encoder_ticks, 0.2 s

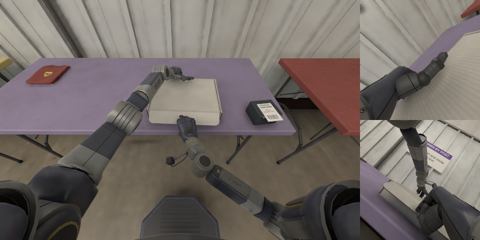R joints 73 20 -126 110 -61 -41 75, 476 5 62, 74 22 -64, 61 18 77, 0, tips 21 44 80, 17 49 125, 6 43 74, -10 40 66, -22 39 60. L joints -9 75 -35 10 47 -27 -16, 812 10 58, 31 -12 -94, -87 35 -34, 4, tips 113 -47 53, 21 -67 125, 4 -63 126, -10 -40 60, -21 -40 54. Torso joints 452. Base. Camera 108 -1 560, 61 0 -79, 0 -100 0
2883,2273,619,3298,1355,1584,2905,0,21,44,80,17,49,125,6,43,74,-10,40,66,-22,39,60,1947,2904,1646,2162,2585,1736,1871,4,113,-47,53,21,-67,125,4,-63,126,-10,-40,60,-21,-40,54,452,0,0,2048

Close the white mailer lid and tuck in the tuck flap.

2883,2273,619,3296,1355,1584,2906,0,21,44,80,16,52,125,6,43,74,-10,40,66,-22,39,60,1954,2895,1639,2183,2575,1730,1887,4,114,-46,53,21,-67,125,4,-63,125,-10,-40,60,-20,-39,55,451,0,0,2048
